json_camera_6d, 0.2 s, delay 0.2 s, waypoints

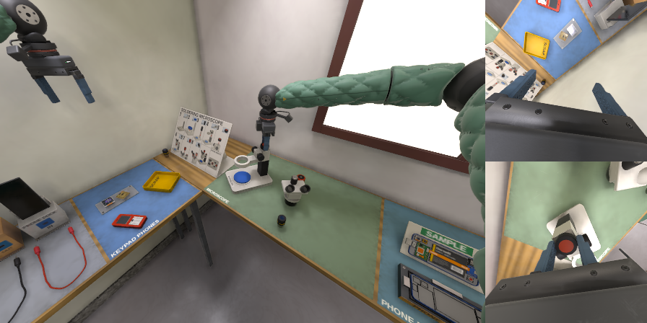R 102 -76 736, 0 80 61, 4 61 -79, 40. L -571 -210 541, 0 80 61, -100 -1 1, 110. Base. Head 0 37. Camera 579, 0 -79 -61
{"right": {"position": [0.102, -0.076, 0.736], "rotation": [0.999, -0.024, 0.037, 0.044, 0.606, -0.794], "gripper": 0.040}, "left": {"position": [-0.571, -0.210, 0.541], "rotation": [-0.008, 0.606, -0.796, -1.000, -0.006, 0.006], "gripper": 0.110}, "base": [0.000, 0.000, 0.000], "head": [0.008, 0.643]}

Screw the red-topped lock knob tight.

{"right": {"position": [0.102, -0.076, 0.736], "rotation": [0.985, -0.102, 0.137, 0.171, 0.597, -0.784], "gripper": 0.050}, "left": {"position": [-0.571, -0.210, 0.541], "rotation": [-0.008, 0.606, -0.795, -1.000, -0.007, 0.005], "gripper": 0.110}, "base": [0.000, 0.000, 0.000], "head": [0.011, 0.643]}
